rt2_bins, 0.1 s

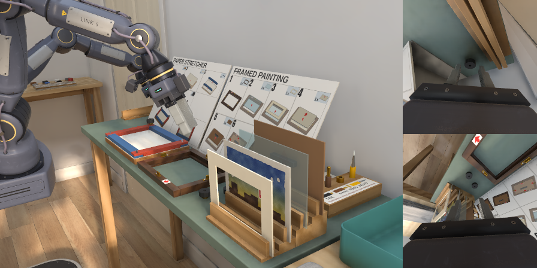R 415 -577 184, 29 -31 -91, 73 69 0, 42. L 708 187 39, 35 -30 -89, 64 76 0, 42. Base. Camera -2 -1338 440, 48 82 -31, 85 -52 -5

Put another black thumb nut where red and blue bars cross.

0 128 128 128 128 128 128 158 129 127 123 128 128 128 158 128 128 128
